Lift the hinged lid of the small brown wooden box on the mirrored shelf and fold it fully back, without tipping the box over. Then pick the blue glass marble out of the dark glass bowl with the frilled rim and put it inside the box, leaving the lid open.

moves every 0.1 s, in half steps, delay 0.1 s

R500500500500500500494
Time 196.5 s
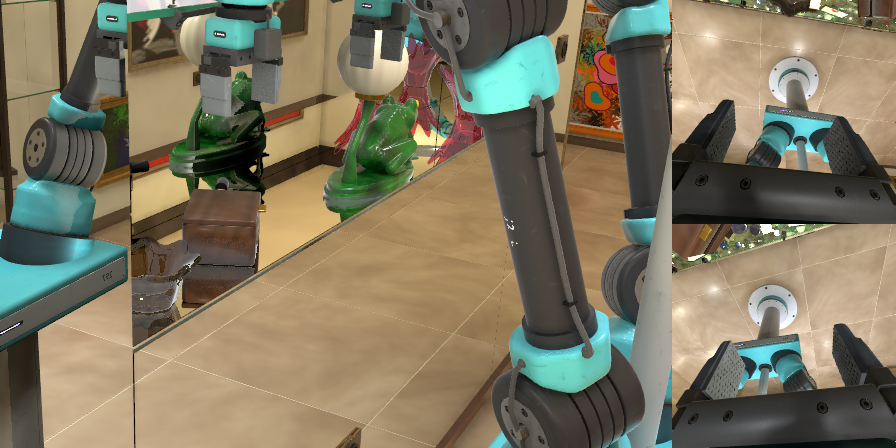C520 R520566638499600499551501586094 L472567543500600500551500586094

R499506496497502503500
R496516493494504506483
R492530488491508511500
R488542483486512517483
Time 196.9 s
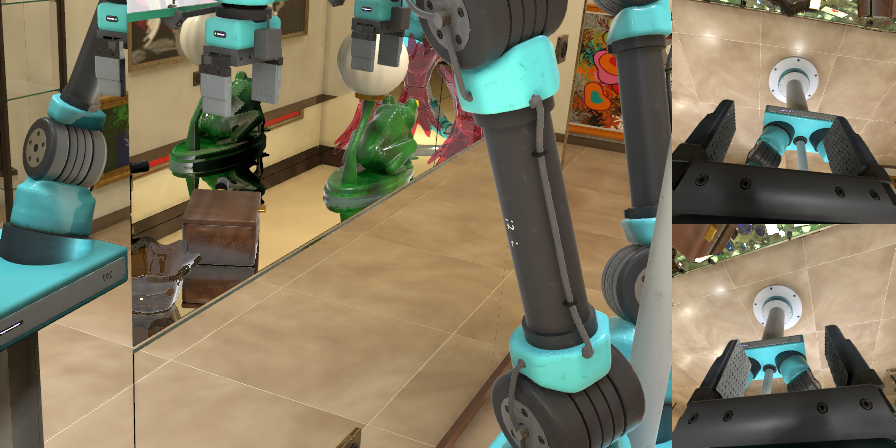C520 R520568637496600496552505585076 L472567543500600500551500586094

R485548480481512521500
R483552478480514523484
R483554478480516523500
R481556479478514524489
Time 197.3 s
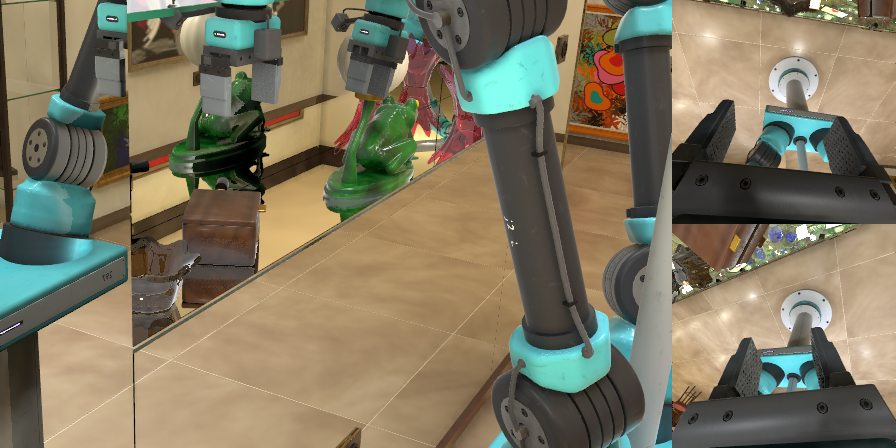C520 R515581632477596483559528576051 L472567543500600500551500586094

R477558480478514524500
R474556479479516526494
R471554482479516526500
R470554484478516524497
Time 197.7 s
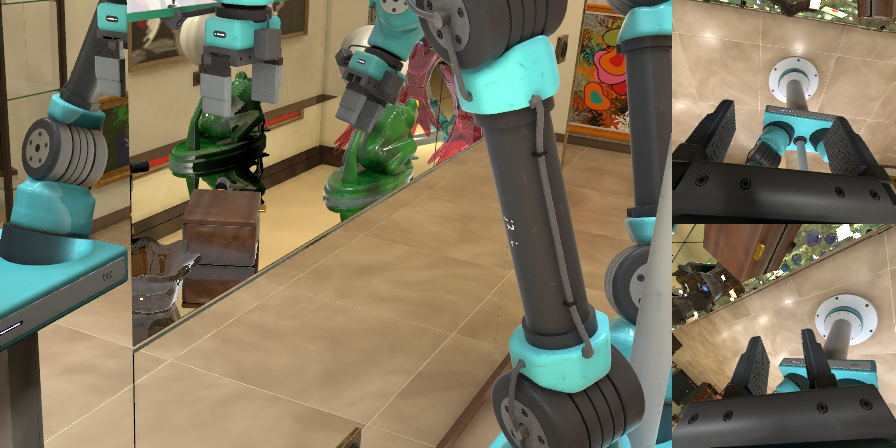C520 R510593627457586471560551562037 L472567543500600500551500586094

R467556488480516523500
R465554488480514523500
R463556489478514524500
R461554489478516524500
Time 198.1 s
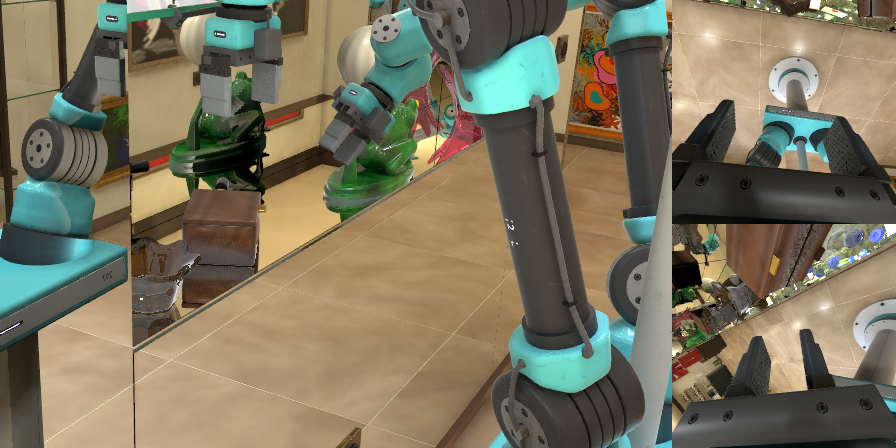C520 R501606625439571464555570545034 L472567543500600500551500586094

R462552491480516523500
R462552491480514523500
R464550493479514521500
R467546494481512521500
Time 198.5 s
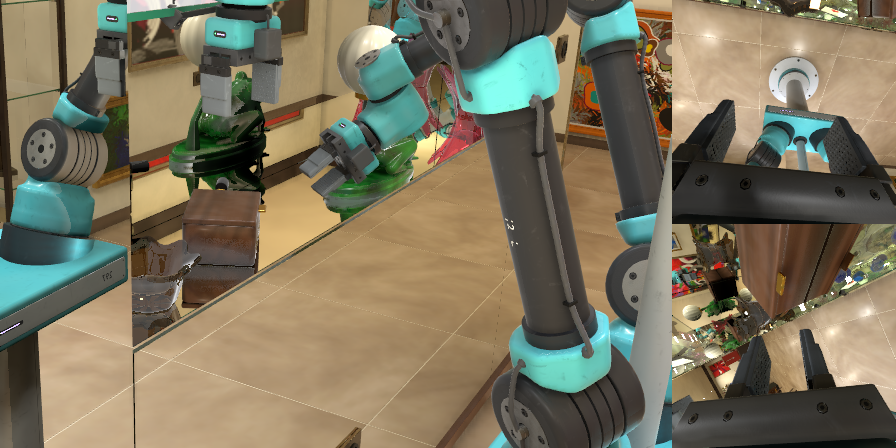C520 R494616623426556463548583530034 L472567543500600500551500586094

R471538495485510518500
R480526496489506512500
R488514495492504509500
hold
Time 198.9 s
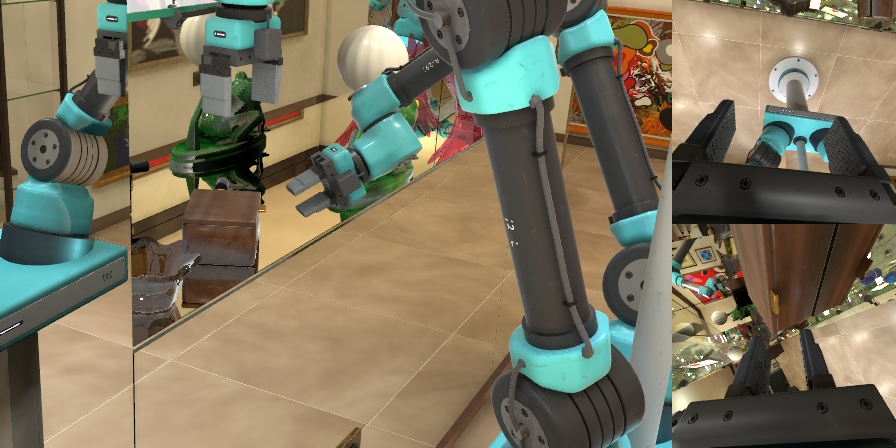C520 R488623622418544464540590518034 L472567543500600500551500586094

hold
R500498500
hold
R492502501
R480506502
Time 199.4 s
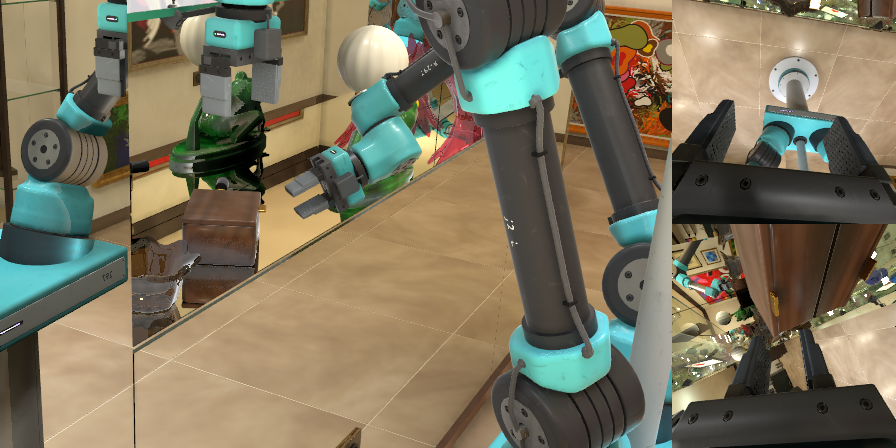C520 R488623622417542464539591517034 L472567543500600500551500586094

R468510504
R459510505
R457510503
R463508503
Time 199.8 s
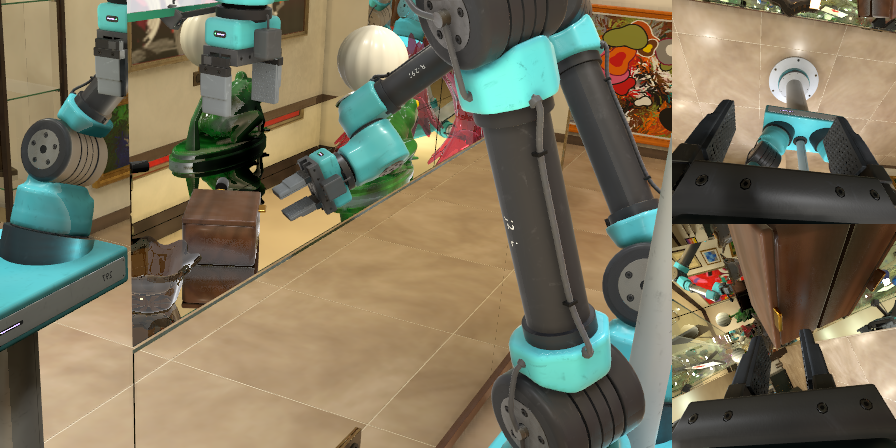C520 R481625623417542464539591517034 L472567543500600500551500586094

R469506501
R475504500
R481498500
R492486501
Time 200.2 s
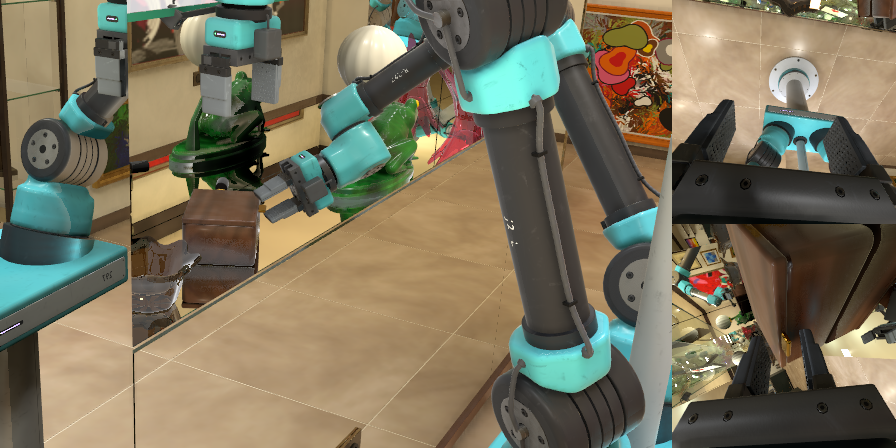C520 R474626623417542464539591517034 L472567543500600500551500586094

R498478501
R496474499
R489466499
R479456500
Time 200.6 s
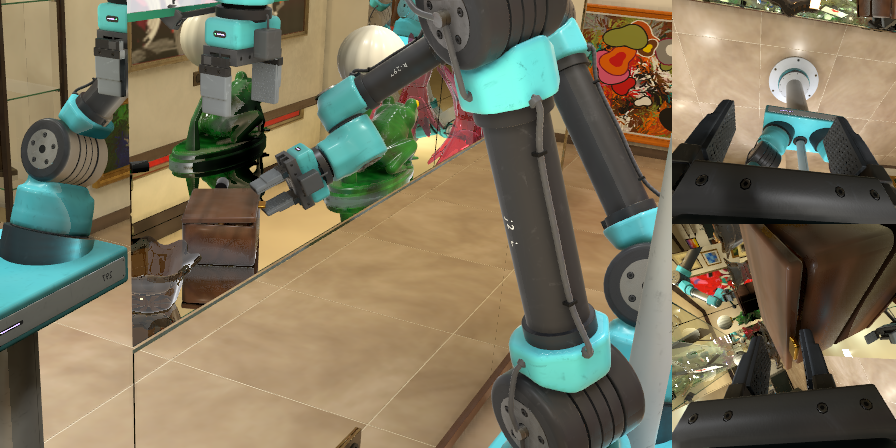C520 R473621623417542464539591517034 L472567543500600500551500586094

R470448499
R464444499499500503500
R458442499499500504500
R450444501500500506500
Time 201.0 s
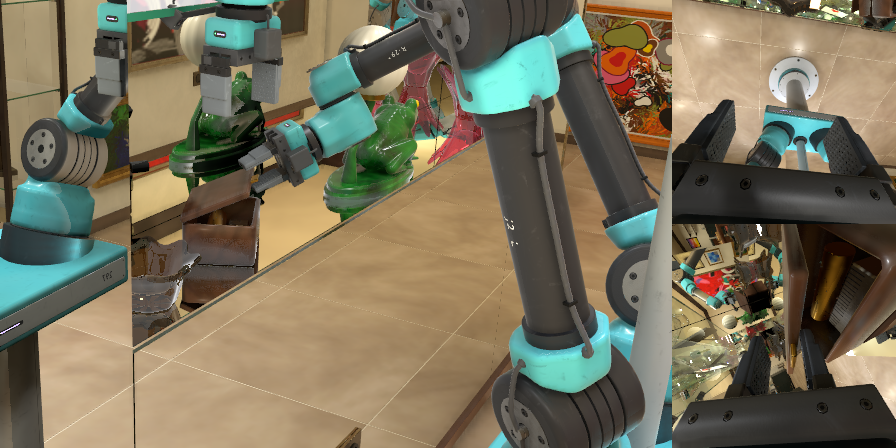C520 R466610623417541463538591516034 L472567543500600500551500586094

R443450499498502507500
R437458499497502505500
R436468497497500505500
R437478499497500505500
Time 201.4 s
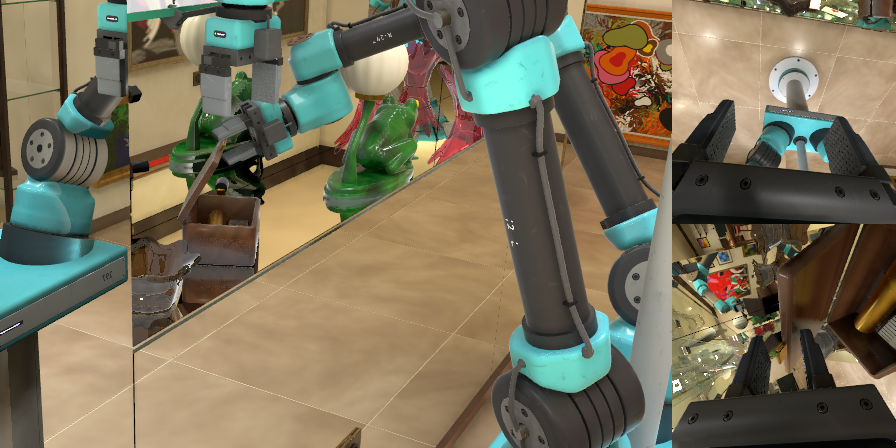C520 R455600623415538463535593515034 L472567543500600500551500586094

R441488498499500504500
R449496497499500504500
R458500501
R469502501
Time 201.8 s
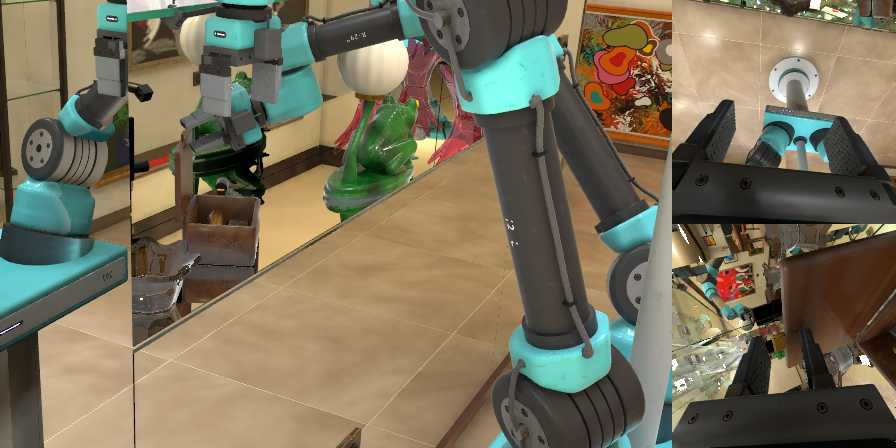C520 R441597622414535462532594514034 L472567543500600500551500586094

R481504500
hold
hold
hold
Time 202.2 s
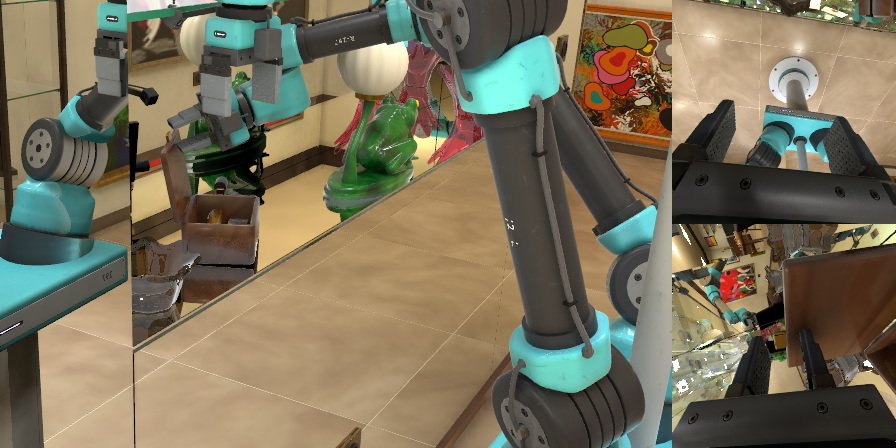C520 R438597622414534462532594514034 L472567543500600500551500586094

R514500498 L500518500500498500494
R535500499 L500538500500496500482
R561500501 L500560500500492500500
R581502504 L500574500500490500480
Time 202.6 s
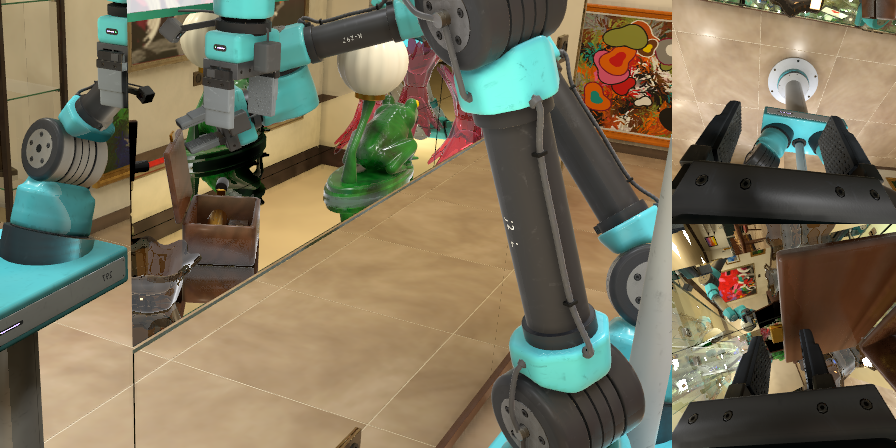C520 R443597622414534463531594514034 L472573543500600500548500587078

R596498505 L501584502500490500500
R600500504 L499586503500490500482
R602500511 L495588504500488500500
R602500516 L487592506500488500484
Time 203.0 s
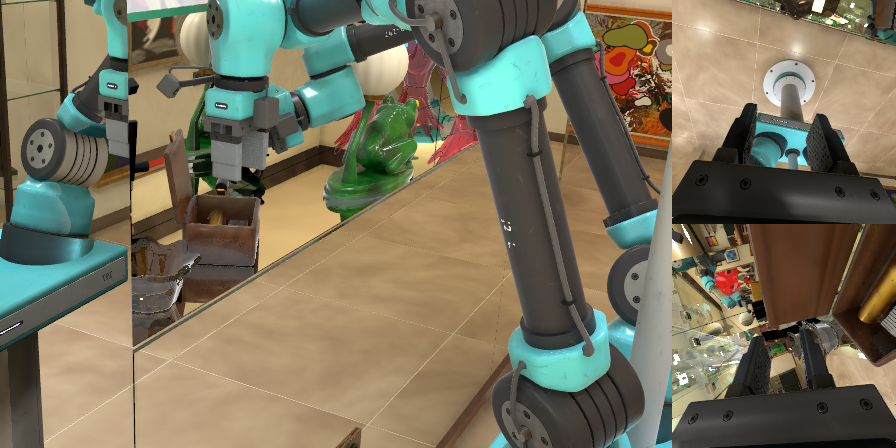C520 R464597623414534463531594514034 L472592544500600500541500591050

R600500523 L477588514501488502500
R599500527 L465584522501488502490
R599500534 L448576529500488500500
R596500537 L436562535500488500500
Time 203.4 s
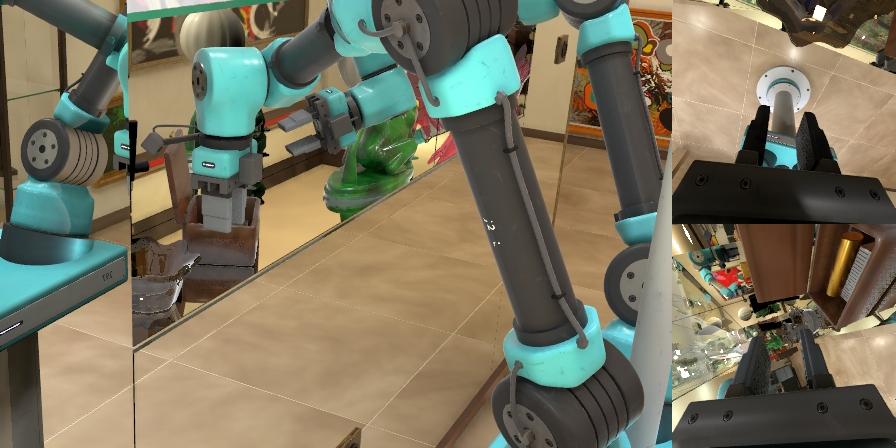C520 R486597629414534463531594514034 L466611547500600500533500595031

R597500540 L424548543500490500500
R594500539 L418534547501492502500
R587500535 L422522544501494502500
R574500529 L432512538500494500497
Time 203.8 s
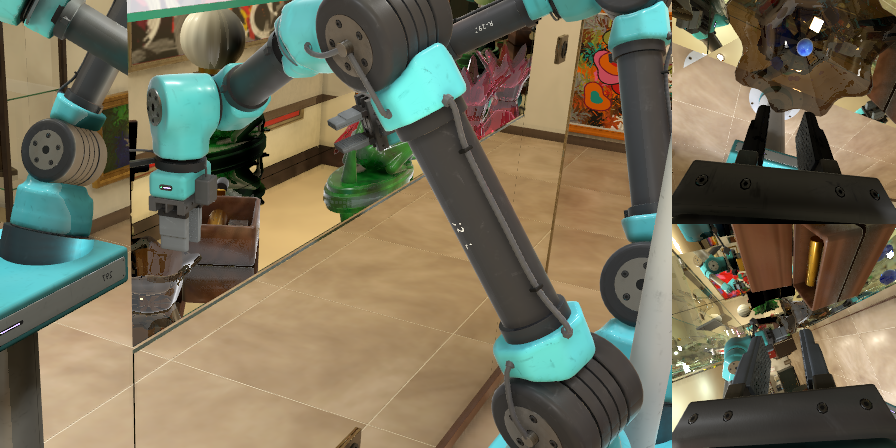C520 R509597638414534463531594514034 L447621557500600500525500597031

R558502524 L446508530500496500497
R539502517 L466506519
R517500507 L483502507501498502500
hold
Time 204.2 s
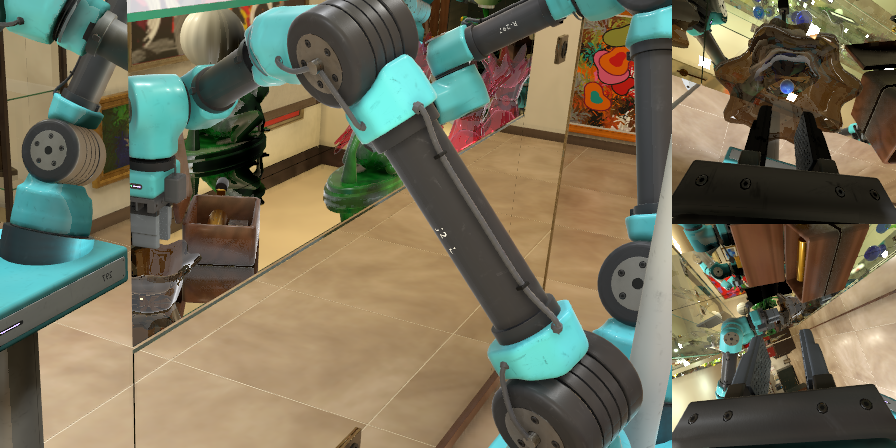C520 R517597642414534463531594514034 L439623562500600500523500597028

hold
hold
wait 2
L499512503
L499528503
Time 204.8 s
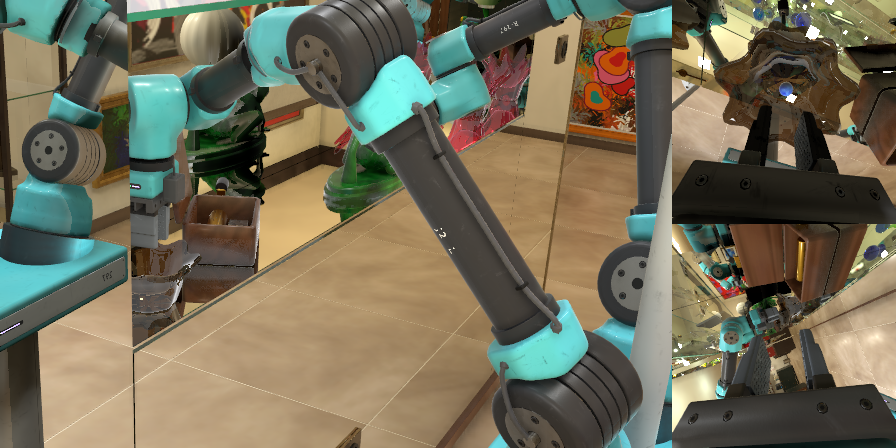C520 R517597642414534463531594514034 L439624562500600500522500597028

L496544501
L494550502
L494554502
L498550501
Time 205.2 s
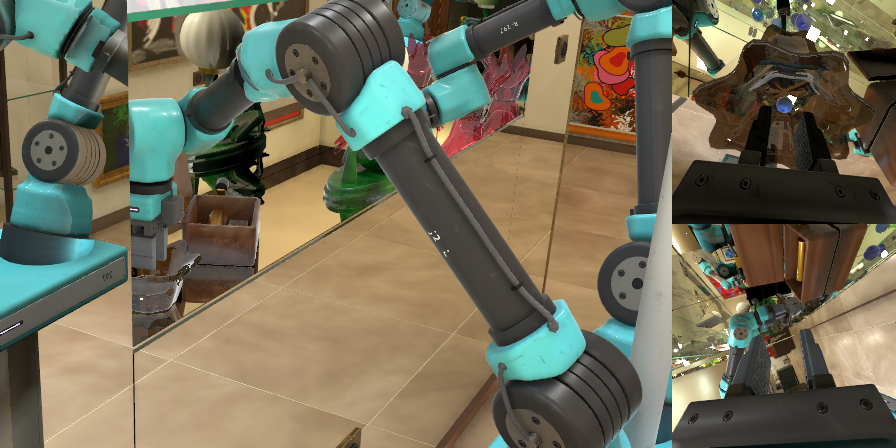C520 R517597642414534463531594514034 L438633563500600500522500597028

L498540501
L500526500
L500516500
L500510500
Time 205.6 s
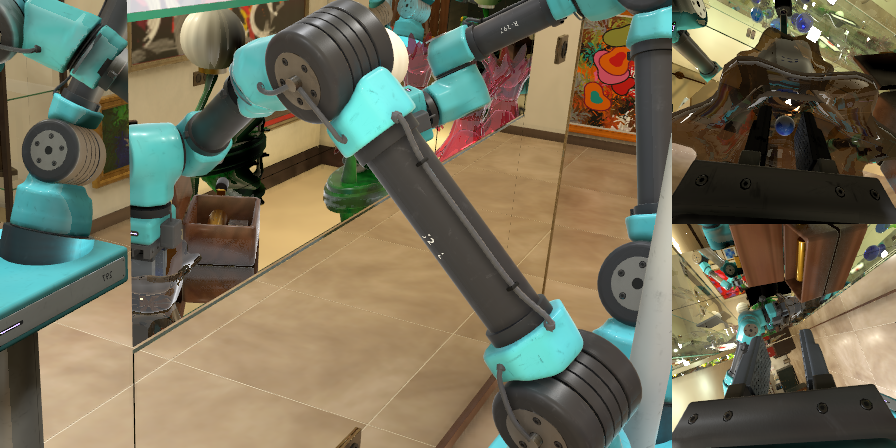C520 R517597642414534463531594514034 L438641563500600500522500597028

hold
hold
L500500500500500500472
hold
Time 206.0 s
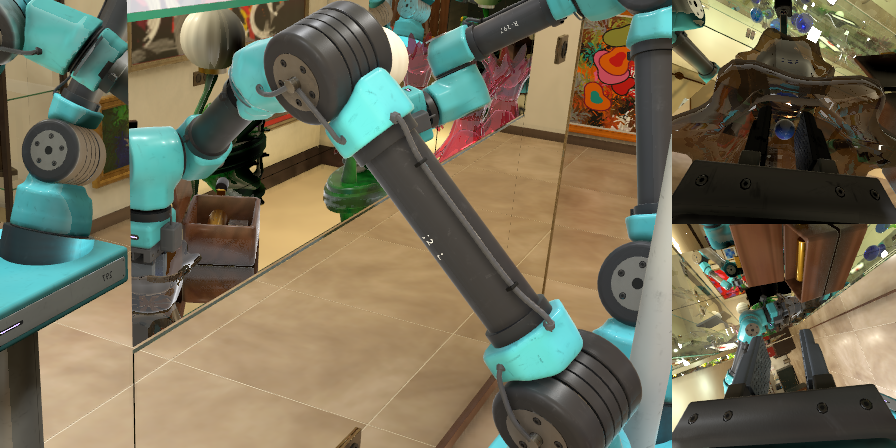C520 R517597642414534463531594514034 L438641563500600500522500597026

hold
hold
hold
hold
L500480500
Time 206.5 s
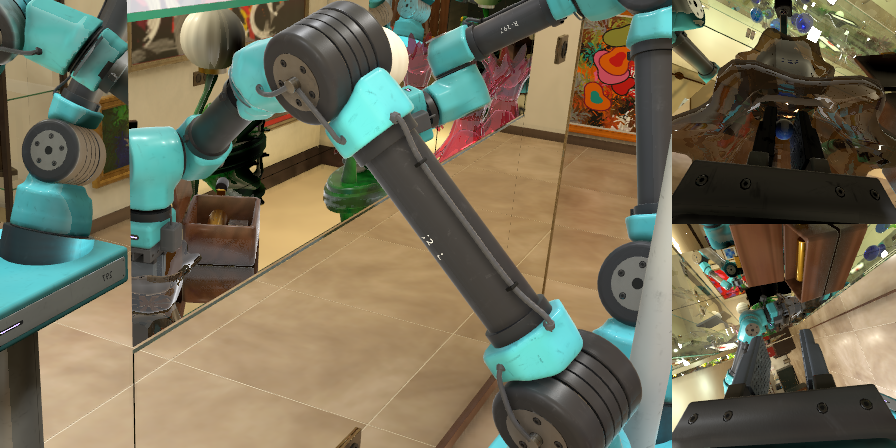C520 R517597642414534463531594514034 L438642563500600500522500597018

L500460500
L501442502
L504434507
L521436525500496500500
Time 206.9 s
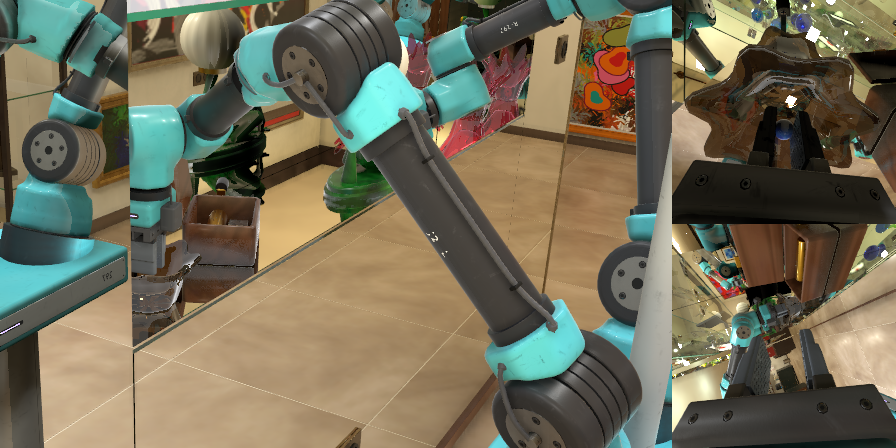C520 R517597642414534463531594514034 L438632563500600500522500597018

L538450547500492500500
L551476568500490500500
L557494580500488500500
L556504589499486498500
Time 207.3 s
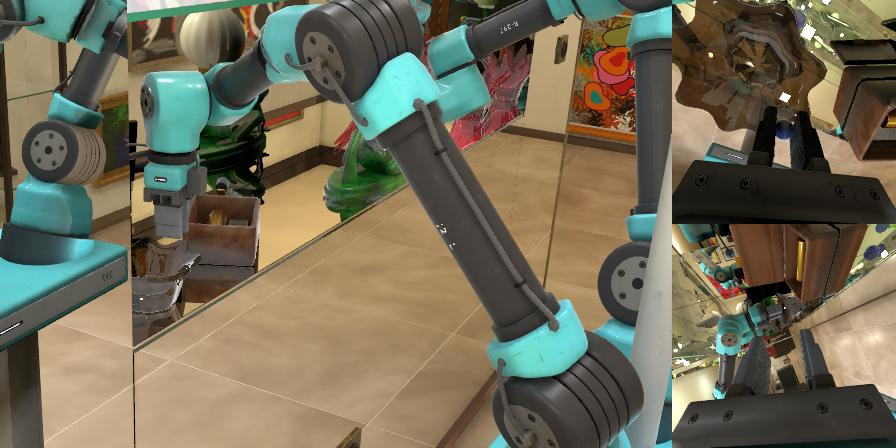C520 R517597642414534463531594514034 L447623575500600500516500599018

L550504591499486498500
L541502596500488500500
L532502599503488501500
L525504603502488499500
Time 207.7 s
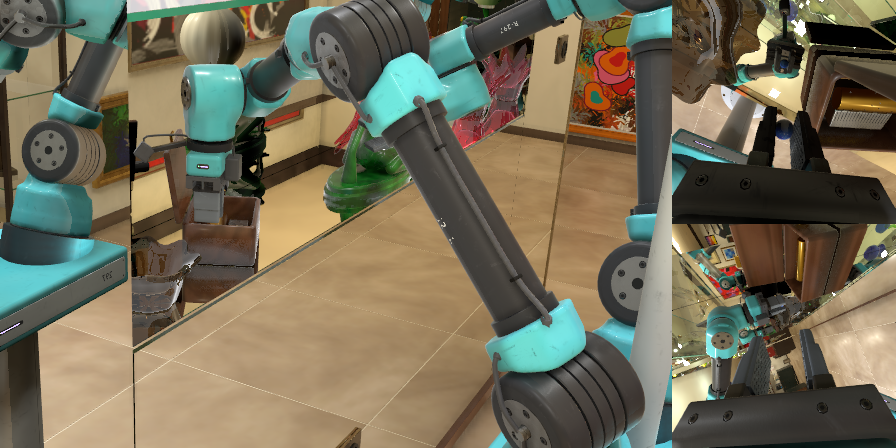C520 R517597642414534463531594514034 L457624595500600500506500600018

L522504602500488500500
L522506594500490500500
L523506579500494500500
L521506558
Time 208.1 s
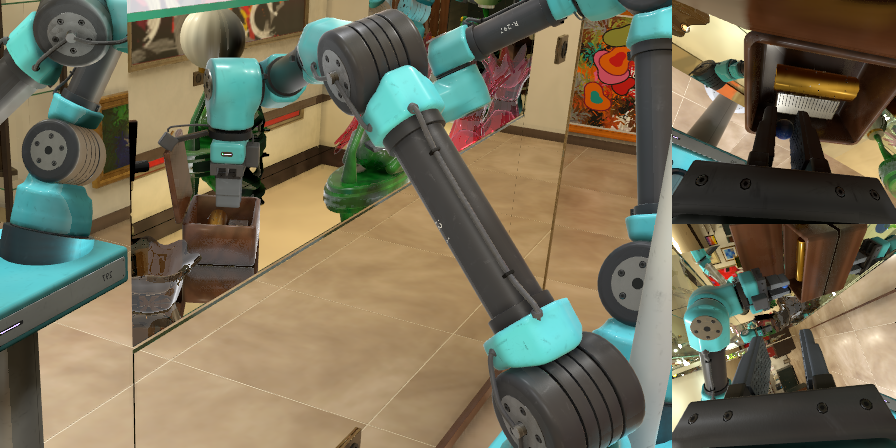C520 R517597642414534463531594514034 L463625618500600499498501600018

L517506539
L508504518
hold
hold
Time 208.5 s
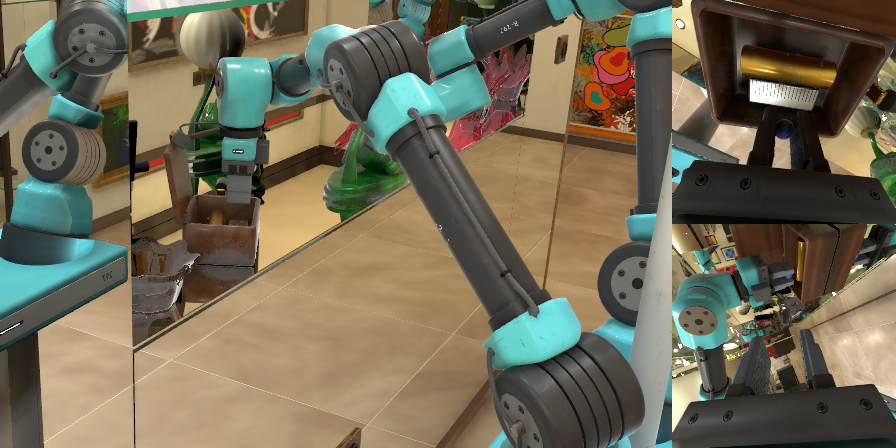C520 R517597642414534463531594514034 L465626624500600500497500600018

hold
L497518499
L497534499
L498544501
L501542502
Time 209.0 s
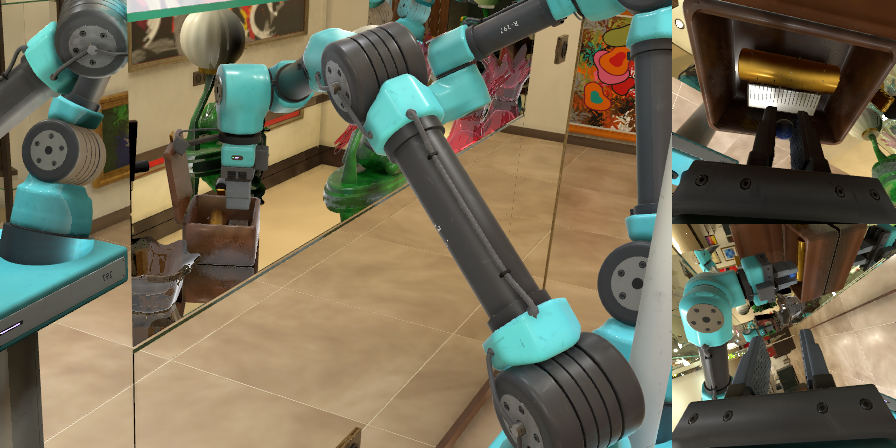C520 R517597642414534463531594514034 L464629623500600499498501600018

L504536499
L506522498
L504512499
L502506499
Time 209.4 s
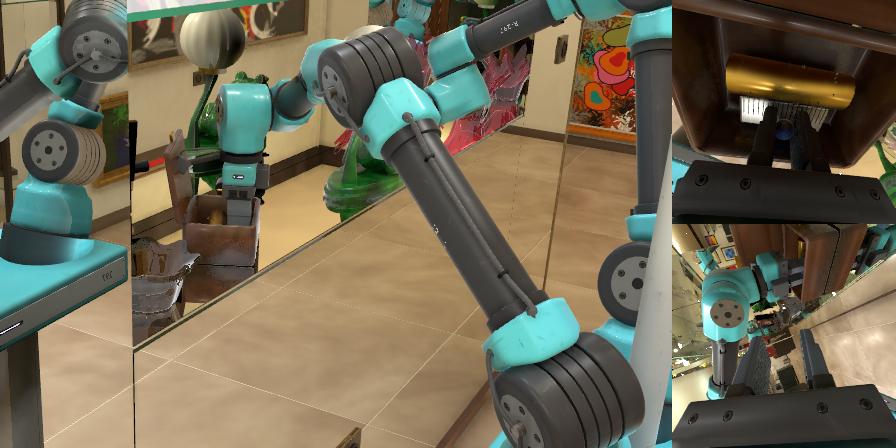C520 R517597642414534463531594514034 L465637623500600500498500600018

L500502500
hold
hold
L500502500500500500520
hold
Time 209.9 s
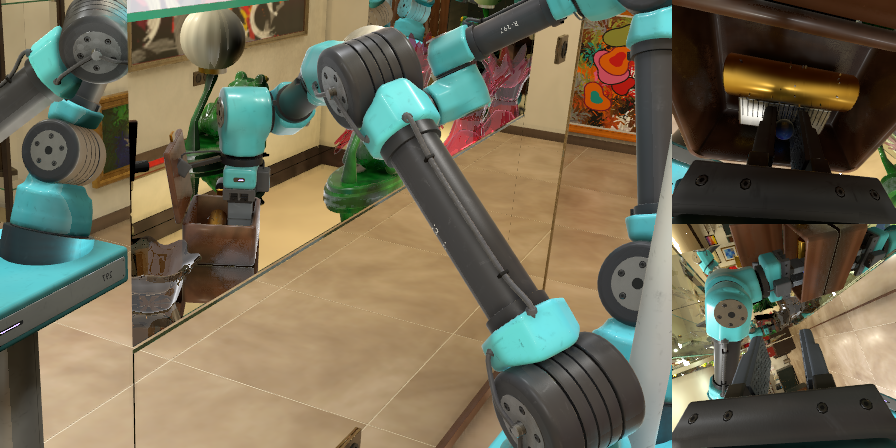C520 R517597642414534463531594514034 L466638623500600500498500600022

hold
hold
hold
hold
L500490500
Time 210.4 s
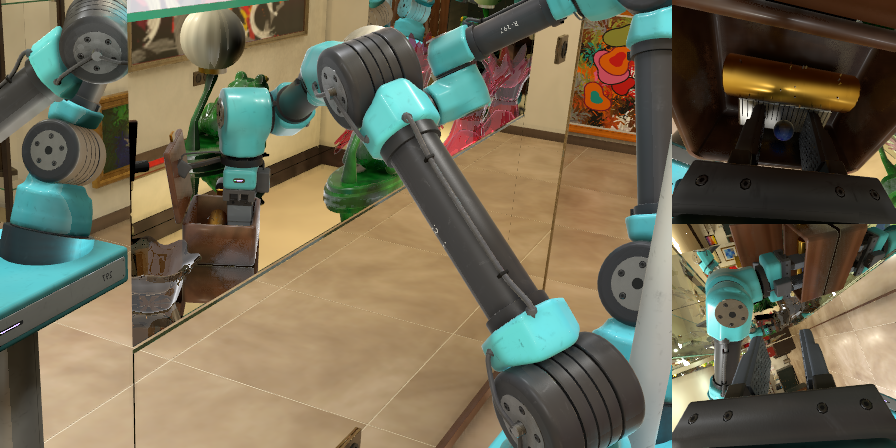C520 R517597642414534463531594514034 L465638623500600500498500600038

L500472500
L502450499
L505430496
L521432481
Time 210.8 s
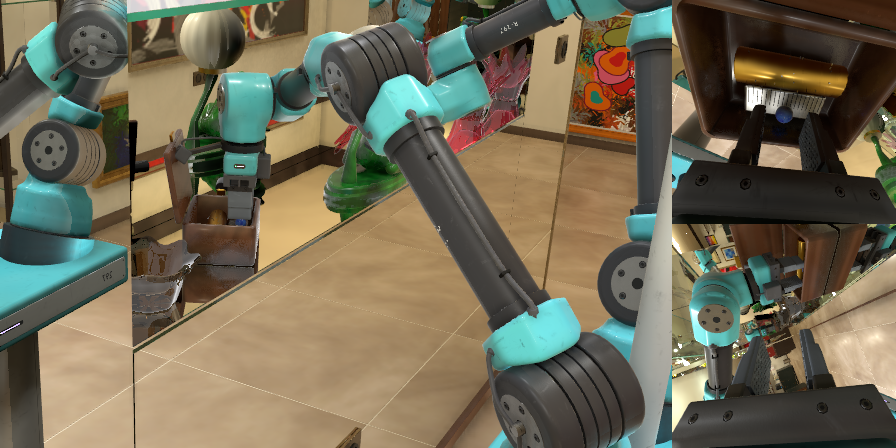C520 R517597642414534463531594514034 L466630623500600500497500600038

L545450458
L563472442
L574486435
L570494438
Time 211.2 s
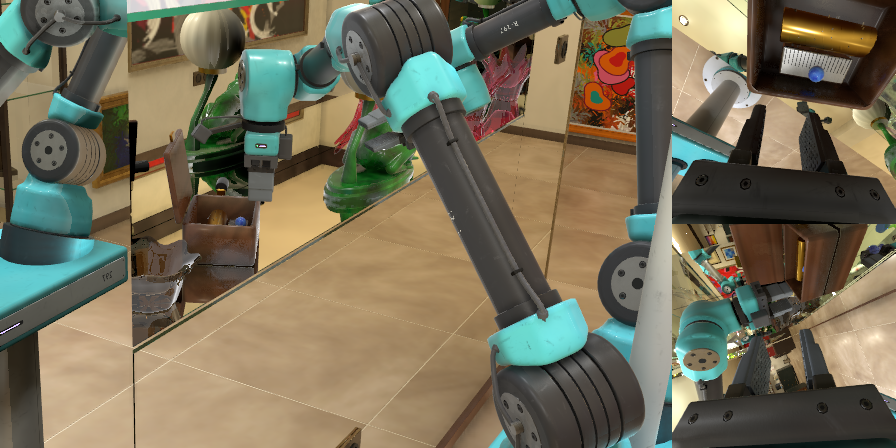C520 R517597642414534463531594514034 L479620612500600500498500600038

L567494439
L552496452
L536498468
L519498481
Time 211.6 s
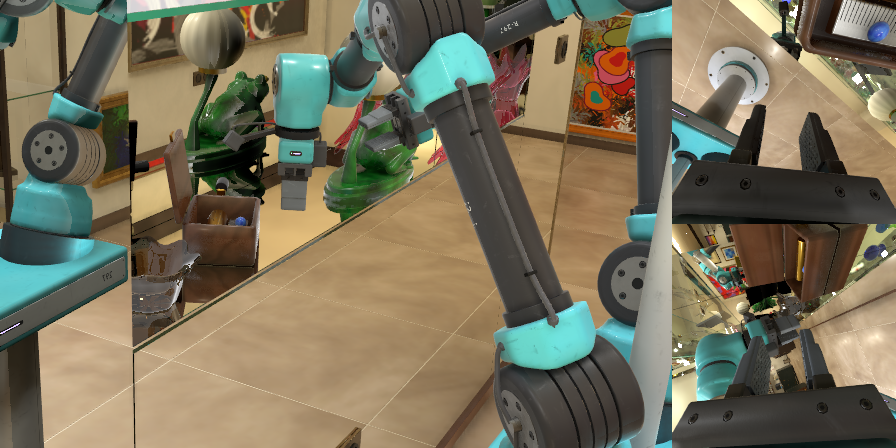C520 R517597642414534463531594514034 L490619601500600500498500600038

L508498493
hold
hold
hold
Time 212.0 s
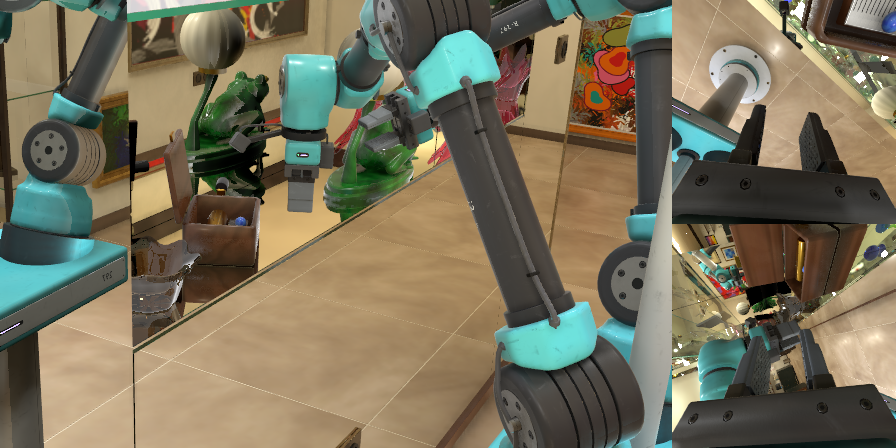C520 R517597642414534463531594514034 L491619600500600500498500600038

hold
hold
hold
hold
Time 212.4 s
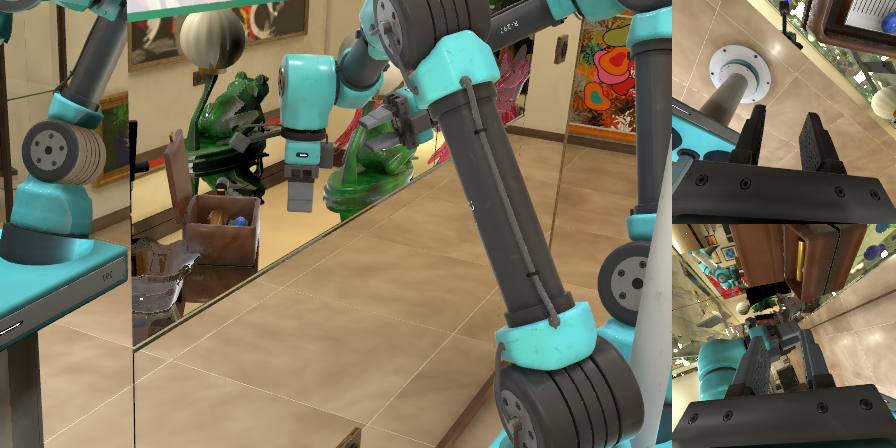C520 R517597642414534463531594514034 L491619600500600500498500600038

hold
hold
hold
hold
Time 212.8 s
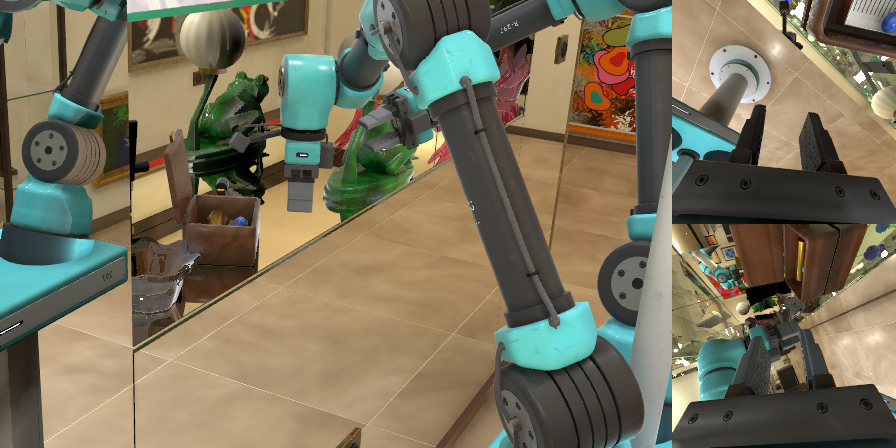C520 R517597642414534463531594514034 L491619600500600500498500600038

done
